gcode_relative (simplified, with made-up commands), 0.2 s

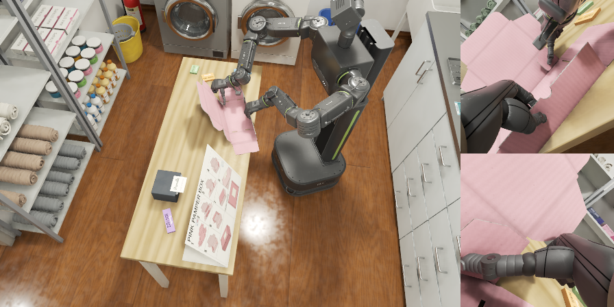R 636 -169 24, 33 -16 -93, 92 -19 36, 33, tips 83 -11 70, 18 35 53, 4 34 54, -8 31 49, -18 32 46. L 487 25 44, 9 -3 -100, -96 28 -10, 0, tips 16 -38 103, 18 -47 105, 2 -44 105, -10 -42 103, -25 -42 92. Base. Camera 887 1046 1448, -14 -50 -86, -96 27 1

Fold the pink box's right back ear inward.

T1 G91 G1 X5.1 Y3.3 Z-4.1 A0.1 B0.3 C-0.6 S33.0
T1 M100 (thumb) -1.5 -1.0 -0.3
T2 G91 G1 X0.2 Y0.4 Z-0.1
